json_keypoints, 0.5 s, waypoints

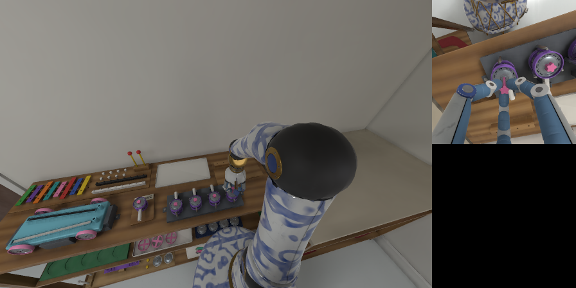R 363 -28 884, -1 1 -100, 73 69 0, 12, tips 0 -12 146, 11 7 146, -14 8 146. Base. Camera 21 132 1486, 73 -17 -66, -22 -98 0
{"arm": {"points": [364.1, -29.1, 1003.8, 351.9, -38.8, 883.8, 374.9, -17.1, 883.9], "thumb": [0.0, -12.0, 145.6], "index": [11.4, 6.7, 146.0], "middle": [-14.2, 7.9, 145.7]}, "base": [0.0, 0.0, 0.000]}

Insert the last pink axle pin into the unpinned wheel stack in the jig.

{"arm": {"points": [363.4, -29.7, 988.3, 355.5, -34.5, 868.2, 370.1, -20.8, 868.4], "thumb": [0.0, -2.5, 141.1], "index": [-4.6, -0.3, 137.0], "middle": [0.3, 0.4, 138.2]}, "base": [0.0, 0.1, 0.000]}
